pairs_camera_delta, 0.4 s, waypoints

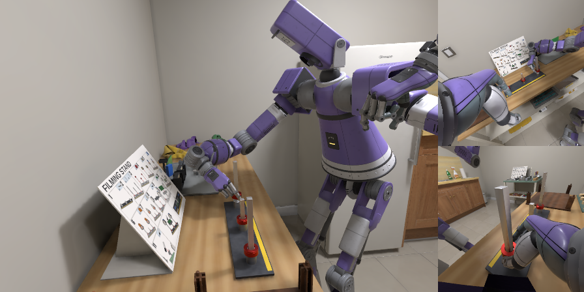R 66 187 926, 62 69 36, 32 20 -93, 21, tips 15 22 124, 15 71 125, 7 45 62, -10 44 56. L 388 -51 574, 8 87 49, 100 -5 -7, 29, tips 15 -16 124, 15 -78 125, 7 -43 74, -10 -40 66. Base. Camera 1283, -6 -97 -25

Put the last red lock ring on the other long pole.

R: position x=+1 y=+7 z=+2 rotation rx=+0.0 ry=+0.0 rz=-0.4 grip=-15 thumb thumb_x=+1 thumb_y=+12 thumb_z=-3 index index_x=+1 index_y=-12 index_z=-3 middle middle_x=+0 middle_y=+0 middle_z=+0 ring ring_x=+0 ring_y=-1 ring_z=+0 | L: position x=+0 y=+0 z=+0 grip=+1 thumb thumb_x=-1 thumb_y=+1 thumb_z=+0 index index_x=+0 index_y=+0 index_z=+0 middle middle_x=+0 middle_y=+0 middle_z=-1 ring ring_x=+0 ring_y=+0 ring_z=-1 | base forward=+0 left=+0 turn_left=+0.0
